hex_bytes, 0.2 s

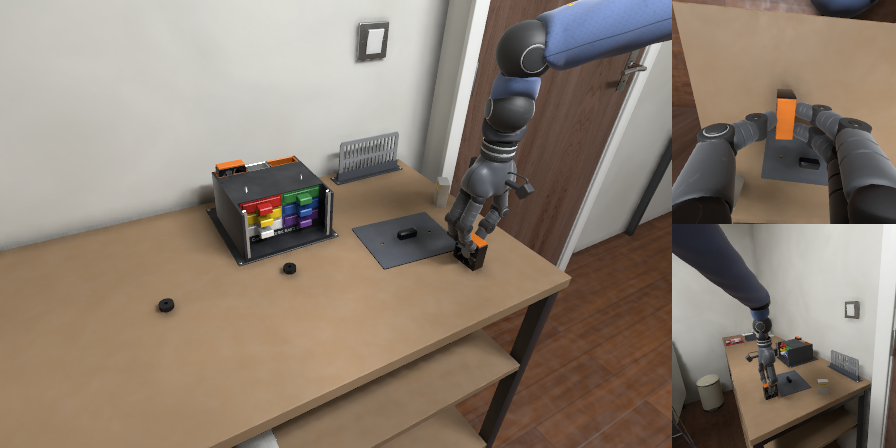R 300 518 735, -1 100 0, -86 -1 -51, 18, tips 0 -19 176, 15 22 178, -15 22 178. Base. Camera 1388, 2 56 83, 100 -4 0

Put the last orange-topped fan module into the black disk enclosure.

7F080876280080180EFA0800800800800800800800800800800800800
